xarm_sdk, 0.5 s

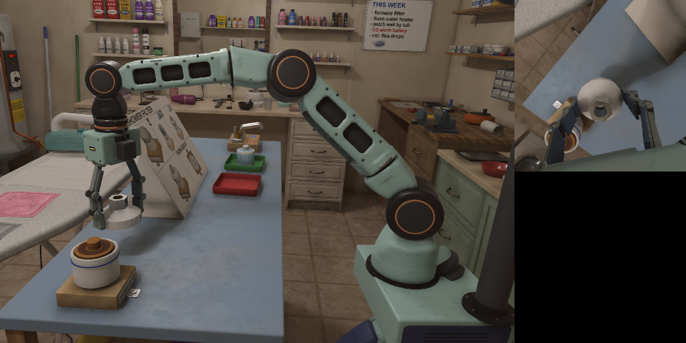R 639 -60 962, 0 0 -100, -58 -81 0, 88. Base. Camera 387 727 1329, -5 -95 -32, -100 4 3
arm.set_servo_cartesian([639.0, -60.0, 961.6, 179.8, 0.1, -35.7])
arm.set_gripper_position(542)
base.move(0.0, 0.0, 0.0)

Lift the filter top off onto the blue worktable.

arm.set_servo_cartesian([639.0, -76.3, 893.1, 179.4, -0.1, -46.0])
arm.set_gripper_position(483)
base.move(-0.1, -0.1, 0.0)
